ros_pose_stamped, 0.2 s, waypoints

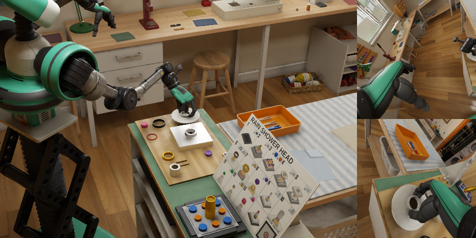R 576 -271 51, -1 0 -100, 10 -100 0, 41, tips 15 18 124, 24 74 125, 6 74 125, -9 40 61, -21 39 55. L 454 88 404, 0 0 -100, -100 0 0, 96, tips 15 12 123, 21 -106 124, 4 -106 125, -13 -107 122, -28 -104 102. Base. Camera -844 -1313 1189, 66 50 -56, 61 -80 0
right_pose: {position: {x: 0.5765, y: -0.2708, z: 0.0510}, orientation: {x: -0.999, y: -0.049, z: 0.005, w: 0.001}}
right_gripper: {position: 0.0413}
right_thumb: {thumb_x: 0.0151, thumb_y: 0.0180, thumb_z: 0.1243}
right_index: {index_x: 0.0237, index_y: 0.0742, index_z: 0.1255}
right_middle: {middle_x: 0.0060, middle_y: 0.0744, middle_z: 0.1252}
right_ring: {ring_x: -0.0094, ring_y: 0.0400, ring_z: 0.0610}
right_little: {little_x: -0.0209, little_y: 0.0394, little_z: 0.0554}
left_pose: {position: {x: 0.4540, y: 0.0884, z: 0.4040}, orientation: {x: 0.707, y: -0.707, z: -0.002, w: 0.000}}
left_gripper: {position: 0.0960}
left_thumb: {thumb_x: 0.0151, thumb_y: 0.0120, thumb_z: 0.1231}
left_index: {index_x: 0.0211, index_y: -0.1057, index_z: 0.1242}
left_middle: {middle_x: 0.0040, middle_y: -0.1062, middle_z: 0.1253}
left_ring: {ring_x: -0.0125, ring_y: -0.1069, ring_z: 0.1216}
left_little: {little_x: -0.0281, little_y: -0.1044, little_z: 0.1022}
base: {forward: 0.0000, left: 0.0000, turn_left: 0.000}

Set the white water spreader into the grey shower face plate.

right_pose: {position: {x: 0.5503, y: -0.2976, z: 0.0807}, orientation: {x: -0.999, y: -0.049, z: 0.006, w: 0.001}}
right_gripper: {position: 0.0264}
right_thumb: {thumb_x: 0.0158, thumb_y: 0.0302, thumb_z: 0.1222}
right_index: {index_x: 0.0229, index_y: 0.0688, index_z: 0.1247}
right_middle: {middle_x: 0.0060, middle_y: 0.0680, middle_z: 0.1238}
right_ring: {ring_x: -0.0094, ring_y: 0.0400, ring_z: 0.0584}
right_little: {little_x: -0.0209, little_y: 0.0399, little_z: 0.0537}
left_pose: {position: {x: 0.4532, y: 0.0883, z: 0.4044}, orientation: {x: 0.707, y: -0.707, z: -0.001, w: 0.000}}
